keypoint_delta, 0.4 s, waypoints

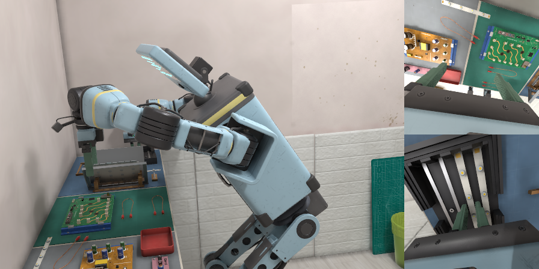R -367 607 2101, 0 100 -1, -98 -1 -18, 19. L -357 389 1253, 0 100 0, -15 0 99, 110. Base. Camera 1411, -1 24 97, 100 6 0

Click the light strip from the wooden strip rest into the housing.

R499496500488499501512500505 B500500500
